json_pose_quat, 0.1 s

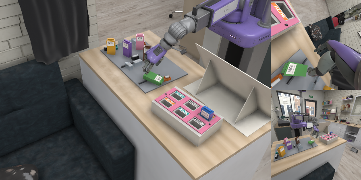R 711 65 1017, -6 -39 -92, 99 9 -10, 63, tips 15 9 122, 24 87 123, 7 87 123, -8 31 78, -18 32 70. Base. Camera 1453 959 1869, -44 -61 -65, -82 58 1
{"arm": {"position": [0.711, 0.065, 1.017], "rotation": [0.109, 0.652, 0.732, -0.167], "gripper": 0.063, "thumb": [0.015, 0.009, 0.122], "index": [0.024, 0.087, 0.123], "middle": [0.007, 0.087, 0.123], "ring": [-0.008, 0.031, 0.078], "little": [-0.018, 0.032, 0.070]}, "base": [0.000, 0.000, 0.000]}

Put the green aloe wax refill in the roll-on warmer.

{"arm": {"position": [0.698, 0.049, 1.002], "rotation": [0.160, 0.595, 0.765, -0.187], "thumb": [0.015, 0.008, 0.122], "ring": [-0.009, 0.031, 0.078], "little": [-0.018, 0.032, 0.071]}}
